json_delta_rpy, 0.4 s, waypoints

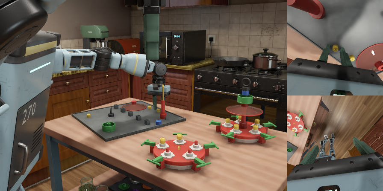R 423 -265 423, 0 0 -100, 0 -100 0, 110. L 503 634 31, 1 0 -100, -88 47 -1, 33. Base. Camera 399 -795 473, 2 97 -25, 100 -2 -2

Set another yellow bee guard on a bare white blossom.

{"right": {"position": {"x": -0.4, "y": -0.3, "z": 0.2}}, "left": {"position": {"x": 0.3, "y": 0.1, "z": -7.4}, "rotation": {"roll": 0.2, "pitch": 0.5, "yaw": 0.0}}, "base": {"forward": -0.1, "left": 0.0, "turn_left": 0.0}}
